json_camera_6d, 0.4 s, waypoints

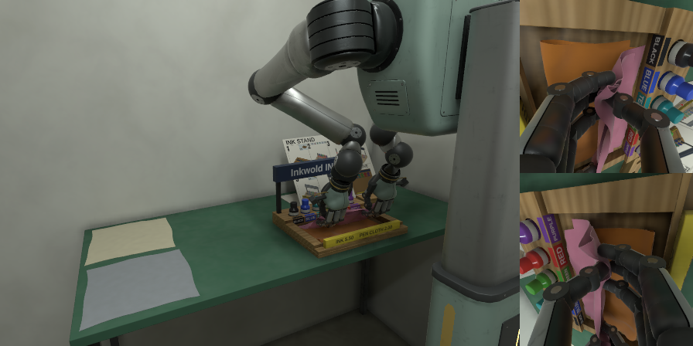R 369 128 1101, -16 78 61, 40 62 -68, 0, tips 0 -5 143, 23 0 144, 0 10 148, -23 -2 144. L 209 151 1054, -15 77 62, -39 -63 68, 0, tips 0 5 143, 23 1 144, 0 -11 148, -23 0 144. Base. Camera 490, -3 -96 -26
{"right": {"position": [0.369, 0.128, 1.101], "rotation": [0.904, -0.135, 0.406, 0.398, 0.617, -0.679], "gripper": 0.000, "thumb": [0.000, -0.005, 0.143], "index": [0.023, 0.000, 0.144], "middle": [0.000, 0.010, 0.148], "ring": [-0.023, -0.002, 0.144]}, "left": {"position": [0.209, 0.151, 1.054], "rotation": [-0.909, 0.137, -0.393, -0.387, -0.628, 0.676], "gripper": 0.000, "thumb": [0.000, 0.005, 0.143], "index": [0.023, 0.001, 0.144], "middle": [0.000, -0.011, 0.148], "ring": [-0.023, 0.000, 0.144]}, "base": [0.000, 0.000, 0.000]}

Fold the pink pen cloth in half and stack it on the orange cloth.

{"right": {"position": [0.370, 0.130, 1.099], "rotation": [0.907, -0.136, 0.398, 0.389, 0.629, -0.673], "gripper": 0.000, "thumb": [0.000, 0.004, 0.138], "index": [0.023, 0.000, 0.144], "middle": [0.000, -0.001, 0.143], "ring": [-0.023, -0.002, 0.143]}, "left": {"position": [0.209, 0.152, 1.052], "rotation": [-0.909, 0.137, -0.393, -0.385, -0.632, 0.673], "gripper": 0.000, "thumb": [0.000, -0.004, 0.138], "index": [0.023, 0.000, 0.144], "middle": [0.000, 0.002, 0.143], "ring": [-0.023, 0.000, 0.144]}, "base": [0.000, 0.000, 0.000]}
